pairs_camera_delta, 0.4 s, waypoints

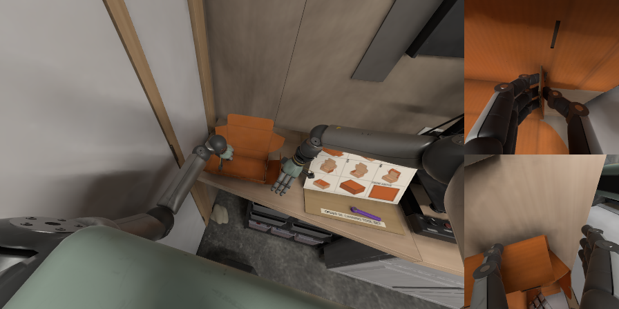R 238 123 760, -27 64 72, -40 61 -69, 126, tips 0 -75 145, 23 72 147, 0 72 147, -23 72 147. L -34 2 873, 11 20 97, -98 -15 14, 0, tips 0 8 144, 23 -9 147, 0 -6 147, -23 -3 144. Base. Camera 716, 0 -64 -77

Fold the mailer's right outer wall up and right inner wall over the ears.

R: position x=-13 y=-8 z=-3 rotation rx=-0.6 ry=-0.5 rz=-2.2 grip=-1 thumb thumb_x=+0 thumb_y=+1 thumb_z=+1 index index_x=+0 index_y=+0 index_z=+0 middle middle_x=+0 middle_y=-1 middle_z=+0 ring ring_x=+0 ring_y=-1 ring_z=+0 | L: position x=+0 y=+12 z=+9 rotation rx=-1.2 ry=+0.0 rz=+0.8 grip=+1 thumb thumb_x=+0 thumb_y=-29 thumb_z=-18 index index_x=+0 index_y=+16 index_z=-8 middle middle_x=+0 middle_y=+19 middle_z=-9 ring ring_x=+0 ring_y=+10 ring_z=-5 | base forward=+0 left=+0 turn_left=+0.0
